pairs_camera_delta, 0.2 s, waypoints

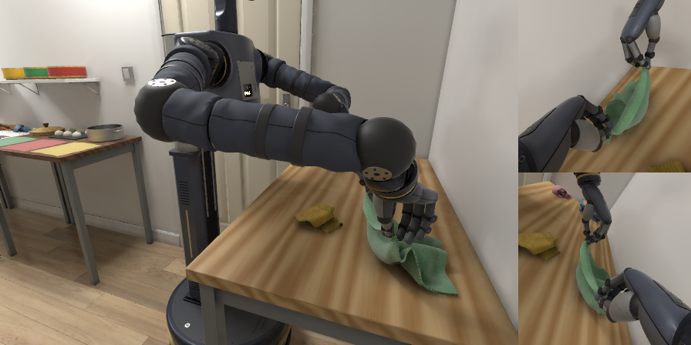R 226 105 492, 12 90 42, 69 -38 62, 0, tips 19 50 120, 27 54 125, 4 56 125, -13 50 122, -28 53 109. L 260 37 675, 13 97 22, -73 -6 68, 0, tips 15 -46 122, 23 -56 125, 4 -56 125, -12 -51 121, -28 -53 109. Base. Camera 1172, -2 -95 -32

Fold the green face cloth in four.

R: position x=-3 y=-33 z=+0 rotation rx=+1.5 ry=+4.2 rz=-0.5 thumb thumb_x=+0 thumb_y=+20 thumb_z=-11 index index_x=-7 index_y=-17 index_z=-8 middle middle_x=+1 middle_y=-8 middle_z=-4 ring ring_x=+0 ring_y=+0 ring_z=+0 little little_x=+0 little_y=+0 little_z=+0 | L: position x=+5 y=-32 z=+2 rotation rx=-1.3 ry=+0.9 rz=-1.4 thumb thumb_x=+4 thumb_y=-25 thumb_z=-14 index index_x=-3 index_y=+17 index_z=-7 middle middle_x=+1 middle_y=+10 middle_z=-5 ring ring_x=+0 ring_y=+0 ring_z=+0 little little_x=+0 little_y=+0 little_z=+0 | base forward=+0 left=+0 turn_left=+0.0
